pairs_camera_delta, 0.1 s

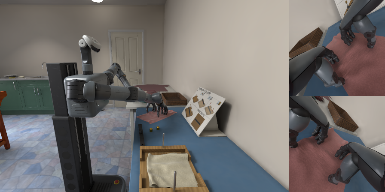R 152 170 1288, -2 96 28, 61 -21 76, 62, tips 17 7 123, 27 84 124, 6 87 124, -16 85 121. L 66 150 1369, 4 98 21, -91 12 -41, 56, tips 16 -10 124, 27 -81 125, 6 -84 124, -16 -80 121. Base. Camera 502, 0 -97 -25

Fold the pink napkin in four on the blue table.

R: position x=+1 y=+7 z=+2 rotation rx=+0.0 ry=-0.1 rz=+0.3 grip=-18 thumb thumb_x=+0 thumb_y=+6 thumb_z=+0 index index_x=+0 index_y=-5 index_z=+0 middle middle_x=+0 middle_y=-5 middle_z=+0 ring ring_x=+0 ring_y=-5 ring_z=+0 | L: position x=+1 y=+7 z=+4 rotation rx=-0.1 ry=-0.1 rz=-0.1 grip=-47 thumb thumb_x=+3 thumb_y=-35 thumb_z=-7 index index_x=-1 index_y=+17 index_z=-3 middle middle_x=+0 middle_y=+13 middle_z=-1 ring ring_x=+0 ring_y=+4 ring_z=+0
